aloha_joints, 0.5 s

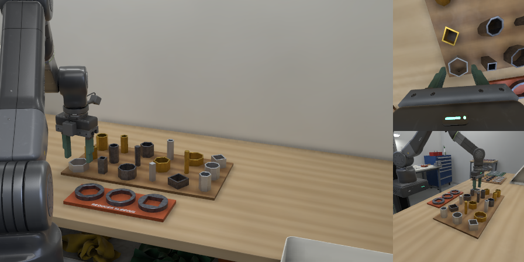R joints -25 55 71 0 53 31, 618 190 849, 0 0 -100, -11 -99 0, 62. Torso joints 461. Base. Camera -599 -496 1476, 90 25 -37, 28 -96 3
[-0.437, 0.963, 1.245, 0.004, 0.931, 0.547, 0.56, 0.461, 0.000, 0.000, 0.000]

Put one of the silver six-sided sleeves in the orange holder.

[-0.436, 0.993, 1.243, 0.004, 0.904, 0.546, 0.56, 0.461, 0.000, 0.000, 0.000]
